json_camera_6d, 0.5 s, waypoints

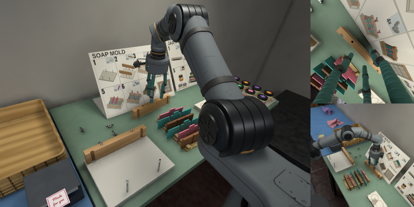R -6 -34 848, -8 82 57, -68 -47 57, 60. Base. Camera 539, 8 -82 -57
{"arm": {"position": [-0.006, -0.034, 0.848], "rotation": [-0.733, 0.335, -0.592, -0.675, -0.465, 0.572], "gripper": 0.060}, "base": [0.000, 0.000, 0.000]}

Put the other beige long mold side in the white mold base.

{"arm": {"position": [-0.011, 0.008, 0.876], "rotation": [-0.732, 0.336, -0.592, -0.676, -0.466, 0.571], "gripper": 0.060}, "base": [0.000, 0.000, 0.000]}
